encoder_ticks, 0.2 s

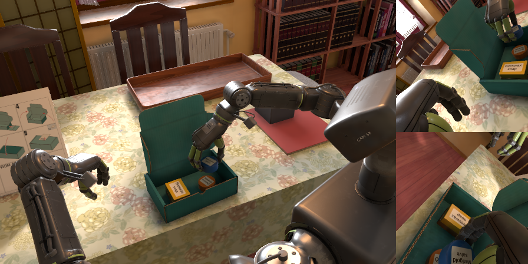R joints 87 26 -75 94 93 -68 -9, 475 20 853, 0 -2 -100, 25 97 -1, 47, tips 15 13 124, 24 76 125, 6 76 125, -11 43 56, -22 42 51. L joints 80 63 -53 78 111 -82 -40, 525 341 927, 9 -15 -99, -54 83 -17, 28, tips 15 -26 124, 24 -69 125, 6 -68 125, -10 -40 66, -21 -39 59. Torso joints 231. Base. Camera -143 529 1544, 64 -50 -58, -63 -77 -5
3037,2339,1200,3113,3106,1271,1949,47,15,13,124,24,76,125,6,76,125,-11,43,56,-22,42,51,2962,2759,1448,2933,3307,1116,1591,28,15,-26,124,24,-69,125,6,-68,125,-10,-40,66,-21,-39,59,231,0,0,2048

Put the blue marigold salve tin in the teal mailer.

2986,2335,1174,3113,3061,1322,1939,32,16,25,123,23,71,125,6,68,124,-11,43,56,-22,42,51,2961,2760,1448,2935,3307,1118,1592,28,15,-26,124,24,-68,125,6,-68,125,-10,-40,66,-21,-40,59,233,0,0,2048
